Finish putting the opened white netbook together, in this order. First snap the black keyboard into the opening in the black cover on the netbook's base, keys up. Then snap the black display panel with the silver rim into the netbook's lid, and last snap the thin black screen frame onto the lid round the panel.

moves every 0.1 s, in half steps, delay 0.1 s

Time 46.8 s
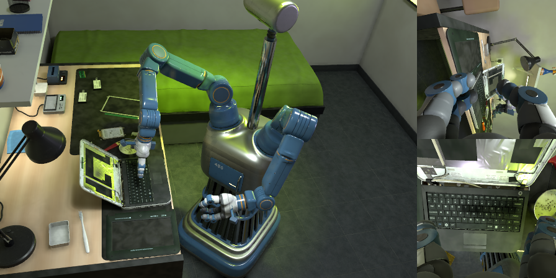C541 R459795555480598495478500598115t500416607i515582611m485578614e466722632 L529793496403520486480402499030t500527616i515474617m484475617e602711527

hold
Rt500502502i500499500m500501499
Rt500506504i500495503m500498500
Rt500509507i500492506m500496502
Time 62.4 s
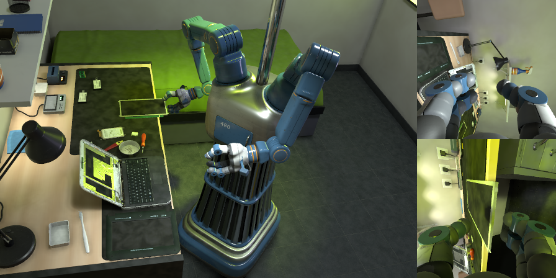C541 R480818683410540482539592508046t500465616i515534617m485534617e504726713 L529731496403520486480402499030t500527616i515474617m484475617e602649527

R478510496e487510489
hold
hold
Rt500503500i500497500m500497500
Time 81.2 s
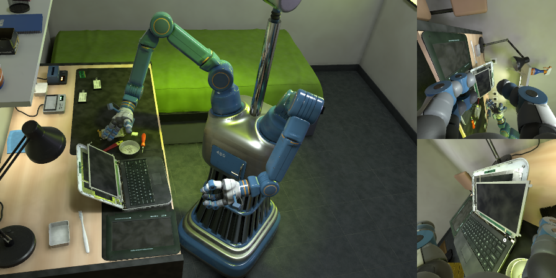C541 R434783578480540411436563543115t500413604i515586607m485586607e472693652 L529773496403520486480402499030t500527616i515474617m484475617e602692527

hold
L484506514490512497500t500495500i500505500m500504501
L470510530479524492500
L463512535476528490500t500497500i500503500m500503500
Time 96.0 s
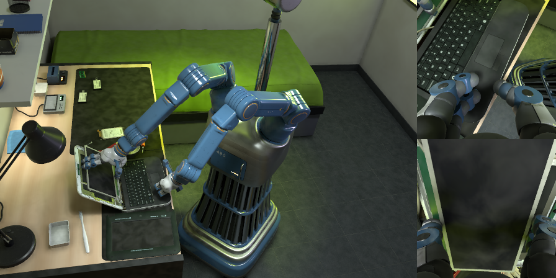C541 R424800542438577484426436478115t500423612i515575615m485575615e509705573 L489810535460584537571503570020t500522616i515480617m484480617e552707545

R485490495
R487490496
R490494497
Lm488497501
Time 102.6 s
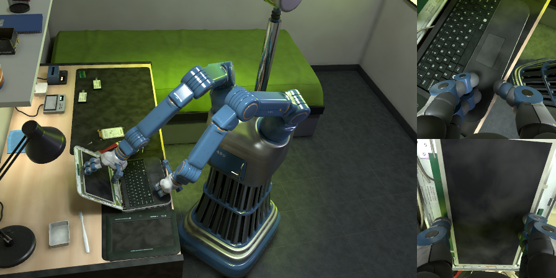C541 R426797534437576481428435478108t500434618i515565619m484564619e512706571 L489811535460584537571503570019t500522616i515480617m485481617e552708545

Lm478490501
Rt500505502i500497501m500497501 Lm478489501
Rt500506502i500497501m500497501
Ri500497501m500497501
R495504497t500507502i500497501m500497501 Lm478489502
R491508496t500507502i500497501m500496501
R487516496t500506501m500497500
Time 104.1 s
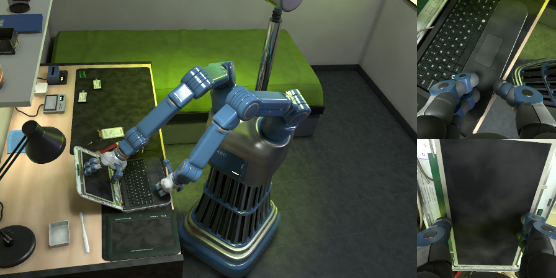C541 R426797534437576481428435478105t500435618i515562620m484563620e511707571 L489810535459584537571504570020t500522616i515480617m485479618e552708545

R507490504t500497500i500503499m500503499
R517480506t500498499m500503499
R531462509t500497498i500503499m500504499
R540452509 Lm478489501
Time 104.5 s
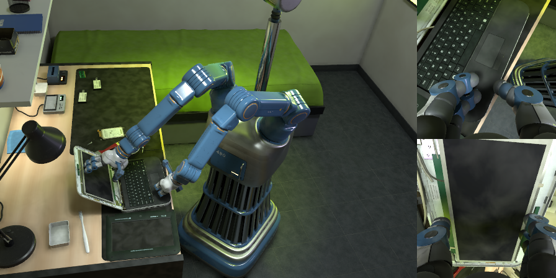C541 R428795535437576481428435478110t500433617i515566619m485565618e514704571 L489811535460584537571503570019t500522616i515480617m485481617e552708545

R528464507
Lm478489501
R498502499 Lm478489501
hold
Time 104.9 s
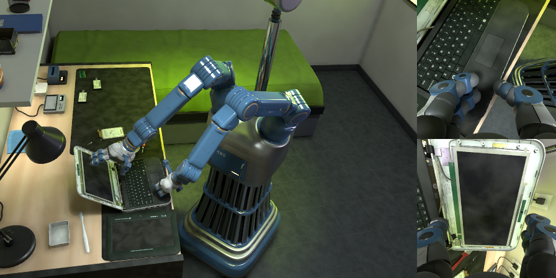C541 R433788537437576481428434478115t500430616i515568618m485569618e520697574 L489811535460584537571504570019t500522616i515480617m485480617e552708545

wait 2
Lm478488502
Rt500499500i500501500
Ri500502500m500501500
Rt500498500i500502500m500502500
hold
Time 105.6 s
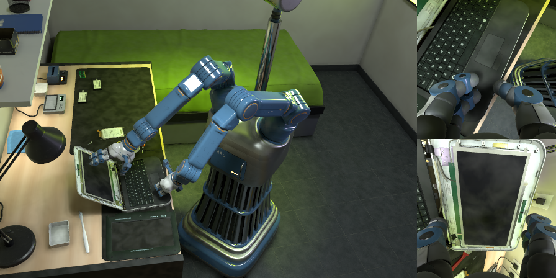C541 R433788537437576481428435478115t500429616i515569618m485570617e520697573 L489811535460584537571503570019t500522616i515480617m485480617e552708545

hold
Lm478487502
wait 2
L504518502504500497500
L502508501501500498500
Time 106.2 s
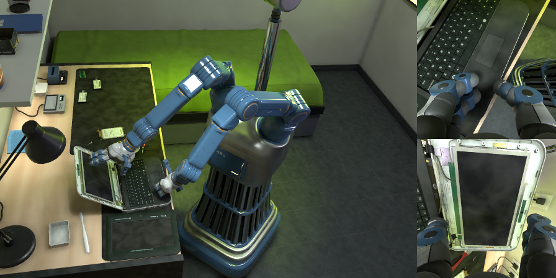C541 R433788537437576481428435478115t500428615i515570618m485571617e520697573 L489811535460584537571503570019t500522616i515480617m485480617e552707545

L501494498m480486501
R502502496503496499500t500502501i500498500m500497500 L504480493501498498500m481487501
R520506487517478497500t500509501i500492500m500491500 L520470492m486489499
R538510477532456494500t500512500i500489499m500489499 L540466495502500501500m499498500
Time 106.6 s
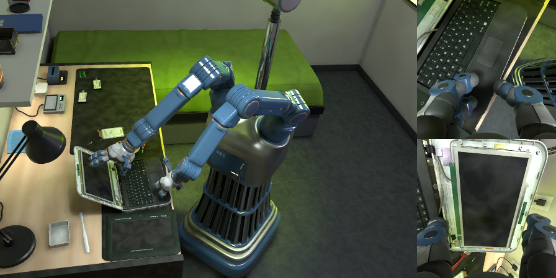C541 R434788536438577481428436474115t500429616i515569618m485569618e520697574 L489807535460584536571504571024t500522616i515480617m468470619e553705546

R549510473537446494500t500510499i500490499m500490499 L574476490m511508499e544458488
R547512472537444494500t500509499i500490499m500490499 L601488485m514510498
R547514472537444494500t500510499i500489500m500489500 L614494483m512509498
R547512472535442493500t500511500i500488499m500488499 L617496480m507505498
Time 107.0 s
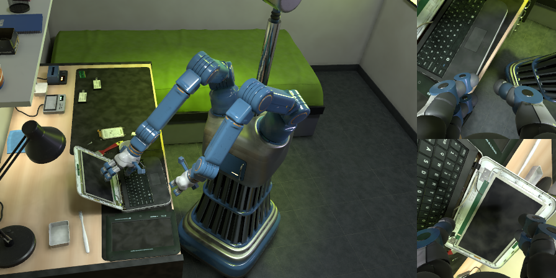C541 R444791530450585481445452432091t500442616i515556617m485556617e517694577 L507803532459584536571504571021t500522616i515480617m478476619e562696543

R547512472532442494500t500511498i500488497m500488497 L618498483m505503499
R548514470532442494500t500512496i500488495m500488495 L618498483
R550514471530440493500t500512493i500487493m500487493 L618498483e562478484
R550514471528440494500t500512493i500488494m500488494 L608498484
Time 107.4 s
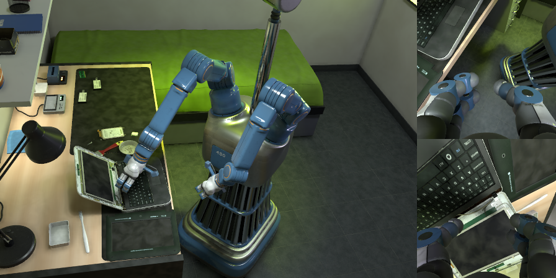C541 R454794523462591484480475405063t500456614i515541614m485541614e512694579 L533802528459584536571504571020t500522616i515480617m484479617e579690537

R549514473525438495500t500511495i500489496m500489496 L564498492
R550514471525438495500t500501500i500499500m500499500 L522500495
R548514470523438494500t500507497i500495498m500495498 L503500499
R550516471521436493500t500503499i500497500m500497500
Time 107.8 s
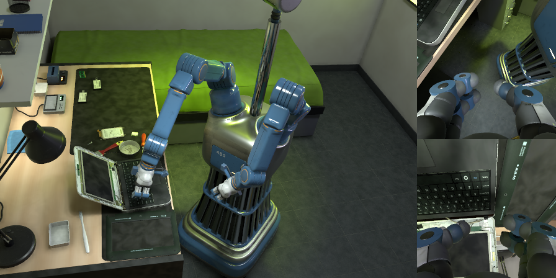C541 R465797517473595487526495403045t500465609i515532610m485532610e507697579 L545802526459584537571504570020t500522616i515480617m485480617e587687535

R551514469521436493500t500504499
R551514469519436494500t500504498i500497499m500497499 L499500502
R554514468517436493500t500510496i500493497m500493497
R554516468515434492500t500502499i500498499m500498499
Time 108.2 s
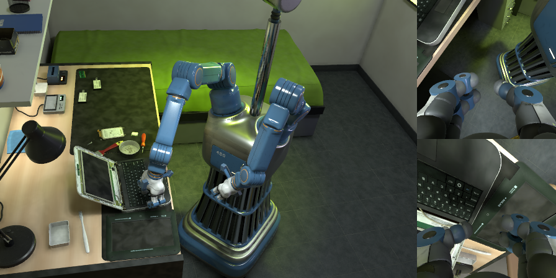C541 R476800510483598492568506427035t500470607i515528609m485528609e503703577 L544802526459584537571504570020t500522616i515480617m485480617e586687535

R554516468513434491500t500498502i500501501m500501501
R554516468512434493500
R556516468511434492500
R556516468509434491500
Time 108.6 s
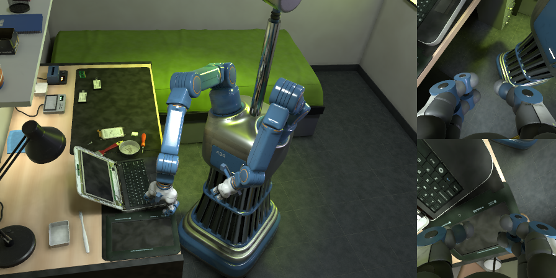C541 R488804503492600496595506469034t500471608i515527609m485528609e502711573 L544802526459584537571504570020t500522616i515480617m485480617e586687535

R556516468507434490500
R554514468506438492500
R532508480504460496500
R512502495501486498500
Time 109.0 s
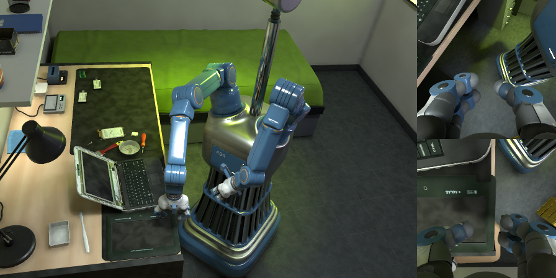C541 R500807496500600500599500515035t500470608i515528609m485528609e505722568 L544802526459584537571504570020t500522616i515480617m485480617e586687535

hold
hold
hold
hold
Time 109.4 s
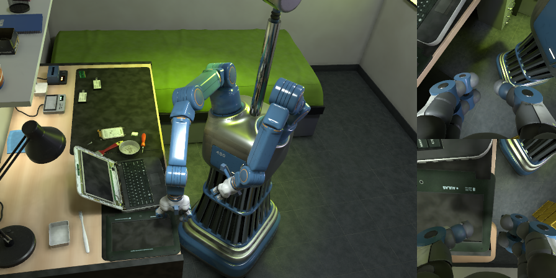C541 R500807496500600500598500518035t500470608i515528609m485528609e505723567 L544802526459584537571504570020t500522616i515480617m485480617e586687535

R502498501
hold
R502498501
hold
hold
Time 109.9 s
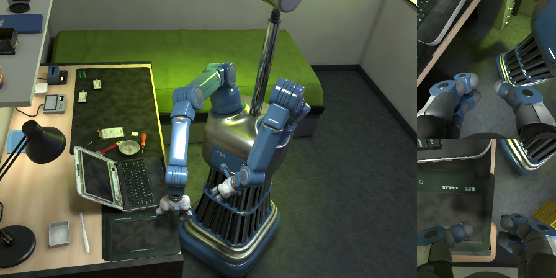C541 R500807496500600500598500518035t500470608i515528609m485528609e505723567 L544802526459584537571503570020t500522616i515480617m485480617e586687535

R501522503
R501544503
R501550503500498500500
R499540502
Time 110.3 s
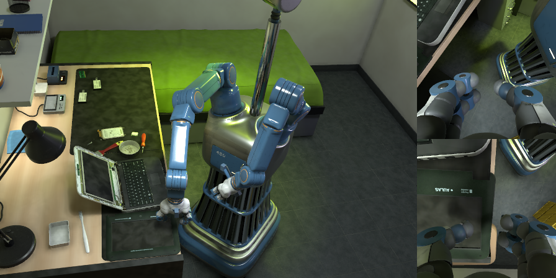C541 R500813496500600500598500518035t500470608i515528609m485528609e505725567 L544802526459584537571503570020t500522616i515480617m485480617e586687535

R499532502
R499524502
R502514501
R502504501
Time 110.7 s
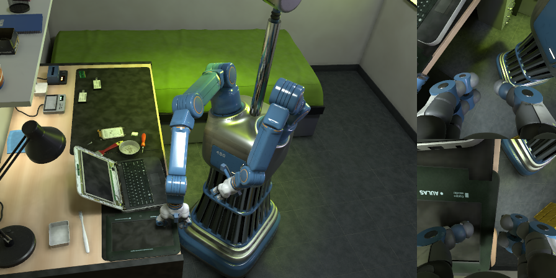C541 R500819496500600500598500518035t500470608i515528609m485528609e506730566 L544802526459584537571504570020t500522616i515480617m485480617e586687535

hold
Rt500502500i500497500m500497500
Rt500505500i500495500m500495500
hold
Rt500505500i500495500m500495500
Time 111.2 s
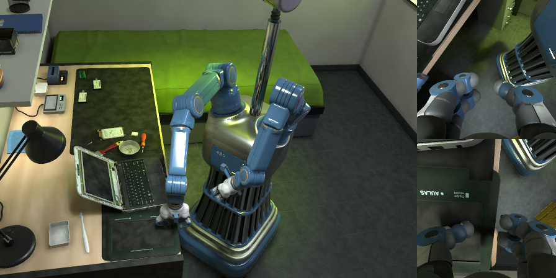C541 R500819496499600499598501518032t500471608i515526609m485526609e506730566 L544802526459584537571504570020t500522616i515480617m485480617e586687535

Rt500505500i500495500m500495500
Rt500505500i500495500m500495500
Rt500505500i500495500m500495500
Rt500505500i500495500m500495500
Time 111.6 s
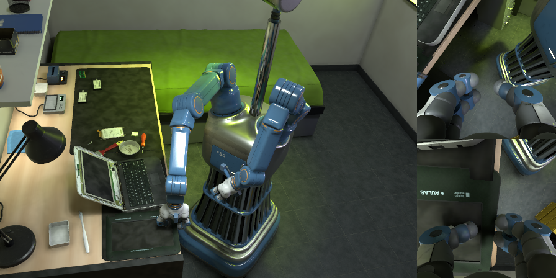C541 R500819496500600499598501518022t500476608i515521610m485521610e506730566 L544802526459584537571504570020t500522616i515480617m485480617e586687535

Rt500505501i500495500m500495500
Rt500505501i500494500m500494500
Rt500505500i500494501m500494501
Rt500502498i500497498m500497498
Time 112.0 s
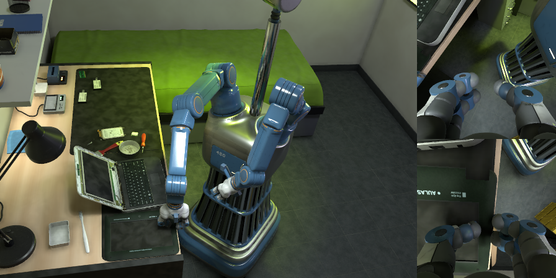C541 R500819496500600499598501518013t500481608i515517610m485517610e506730566 L544802526459584537571504570020t500522616i515480617m485480617e586687535

Rt500502497i500498497m500498497
Rt500502497m500498496
Rt500505498i500495497m500496497
hold
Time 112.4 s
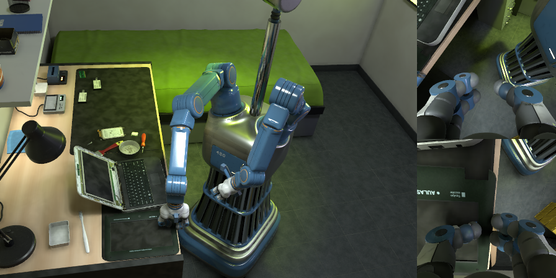C541 R500819496500600499598500518012t500481607i515516610m485516610e506730566 L544802526459584537571504570020t500522616i515480617m485480617e586687535

Rm500494497
Rt500506497i500494496
hold
hold
Rt500507496i500493495m500493495
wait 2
R502500501t500508495i500492495m500492495
R502494501
R505486498500498500500t500509494i500491494m500491494
R508476497499498502500
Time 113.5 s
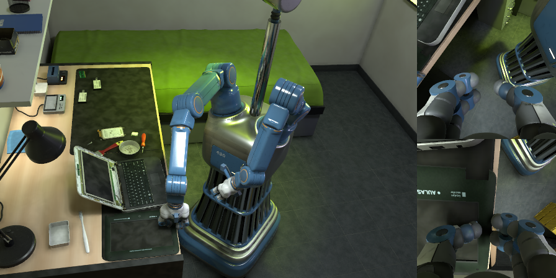C541 R500819496500600500598500519011t500482608i515516611m485516611e506730566 L544802526459584537571503570020t500522616i515480617m485480617e586687535

R513470497499496506500
R515466496499496506500
R516458499499496506500
R513452502499498506500t500511492
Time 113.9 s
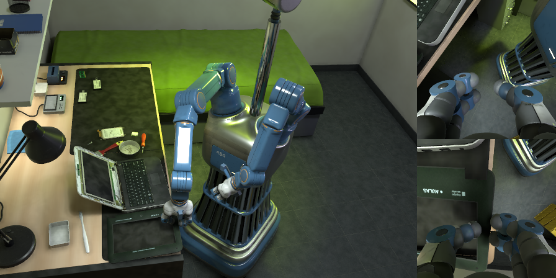C541 R503813496497600499598503521011t500481609i515515610m485515610e508725566 L544802526459584537571503570020t500522616i515480617m485480617e586687535

R512446504499500506500
R510442507499500506500
R512438508497502505500
R511438510498502504500
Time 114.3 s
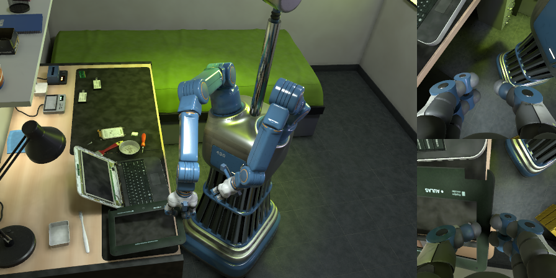C541 R506800496492600498597509522011t500481609i515514610m485514610e510715568 L544802526459584537571503570020t500522616i515480617m485480617e586687535

R512438508500502504500
R510444507500502504500
R506466505
R504488502t500512491i501493496m500494496
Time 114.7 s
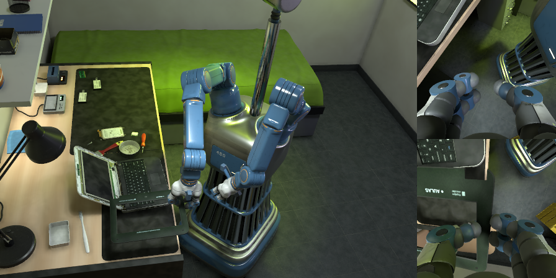C541 R508788498489599497597512520011t500481609i515514610m485514610e512706571 L544802526459584537571503570020t500522616i515480617m485480617e586687535

R500498500
R500498500499500502500
hold
hold
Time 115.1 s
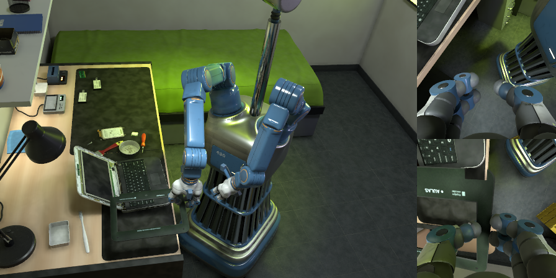C541 R508787498488599497597512520011t500481609i515514610m485514610e512705572 L544802526459584537571503570020t500522616i515480617m485480617e586687535

R479490501497514505500
R462480501496526509500
R454476502495530511500
R455480505494532513500
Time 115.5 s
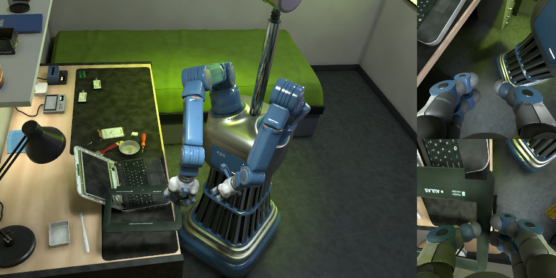C541 R502785498484599497598516507011t500481609i515514610m485514610e512704572 L544802526459584537571503570020t500522616i515480617m485480617e586687535

R455484505494532513500
R454486504492530512500
R454488504492530512500t500512490i501494496m500494497
R454492504492530512500
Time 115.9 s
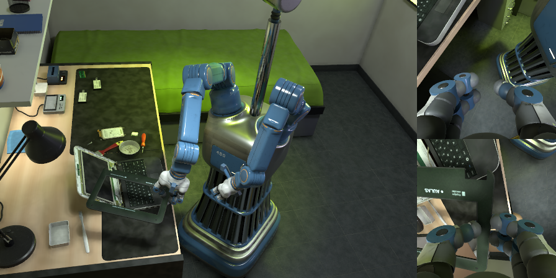C541 R492781499474597497595525483011t500481609i515514610m485514610e512702573 L544802526459584537571503570020t500522616i515480617m485480617e586687535

R455494505489530513500
R455494505489530513500
R454494506489530513500e509500495
R455496505489530513500e509502495
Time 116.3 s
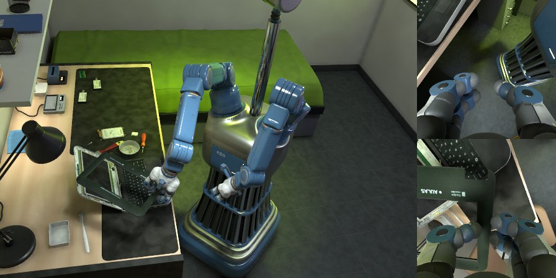C541 R482780500465594497586531460011t500481609i515515610m485515611e513702573 L544802526459584537571504570020t500522616i515480617m485480617e586687535

R455498505488530512500e504504496
R454500506488528512500
R456502507488528512500
R456502507488528512500
